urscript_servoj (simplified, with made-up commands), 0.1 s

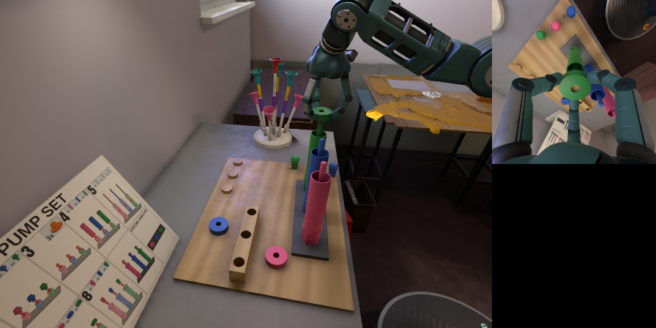R joints -13 36 81 -35 -95 -127, 593 57 278, 0 0 -100, -64 77 0, 44, tips 0 -28 152, 27 16 152, -27 15 152. Torso joints 840. Base. Camera 421 686 549, 44 -70 -56, -85 -53 -2
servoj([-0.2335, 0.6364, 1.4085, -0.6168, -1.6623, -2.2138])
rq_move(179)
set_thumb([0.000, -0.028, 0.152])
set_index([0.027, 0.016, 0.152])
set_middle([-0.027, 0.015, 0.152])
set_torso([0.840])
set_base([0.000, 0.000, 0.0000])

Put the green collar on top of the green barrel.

servoj([-0.2333, 0.6335, 1.4086, -0.6168, -1.6602, -2.2122])
rq_move(205)
set_thumb([0.000, -0.009, 0.144])
set_index([0.002, 0.004, 0.141])
set_middle([-0.002, 0.003, 0.140])
set_base([0.000, 0.000, -0.0001])
